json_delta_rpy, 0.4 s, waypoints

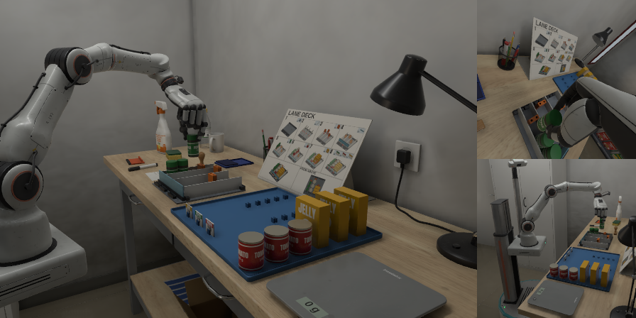R 709 109 180, 0 0 -100, 27 -96 -1, 21, tips 22 37 176, 22 94 178, 9 64 90, -14 61 80, -31 60 72. Base. Camera -159 -1023 423, 68 69 -23, 71 -70 -2

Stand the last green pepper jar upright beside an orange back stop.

{"arm": {"position": {"x": -3.4, "y": -0.9, "z": -36.2}, "rotation": {"roll": 0.1, "pitch": 0.0, "yaw": 0.0}, "grip": 0.04, "thumb": {"thumb_x": 1.3, "thumb_y": 11.8, "thumb_z": -2.3}, "index": {"index_x": 1.3, "index_y": -11.0, "index_z": -2.8}, "middle": {"middle_x": 0.0, "middle_y": 0.1, "middle_z": 0.0}, "ring": {"ring_x": -0.2, "ring_y": 0.3, "ring_z": -0.2}, "little": {"little_x": 0.5, "little_y": 0.0, "little_z": -0.1}}, "base": {"forward": 0.0, "left": 0.1, "turn_left": 0.0}}
